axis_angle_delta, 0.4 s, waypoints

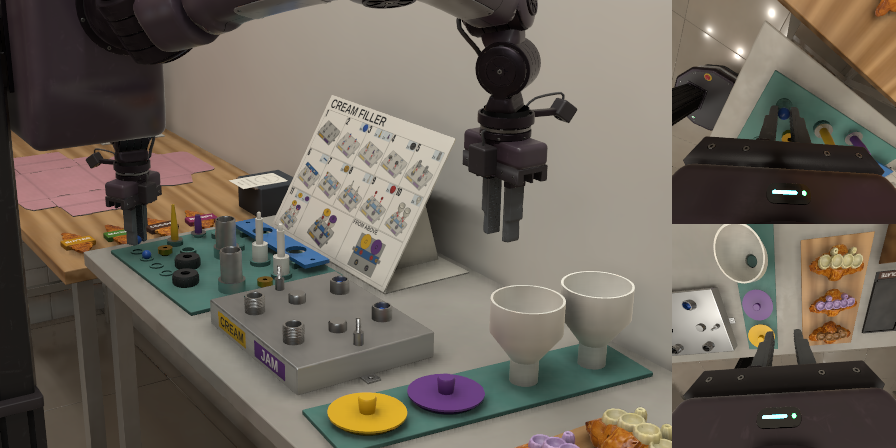R 475 -359 1145, 0 0 -100, 1 -100 0, 28. L 296 528 890, 0 0 -100, 87 50 0, 17. Base. Camera -366 -1400 1613, 47 82 -33, 87 -50 -1

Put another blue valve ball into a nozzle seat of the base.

right position: -0.1 0.0 0.0; rotation: 0.76 -0.64 -0.07 0.1
left position: 0.3 -4.8 6.0; rotation: 0.26 -0.90 -0.34 0.1; gripper: 1.5
base: 0.0 0.0 0.0
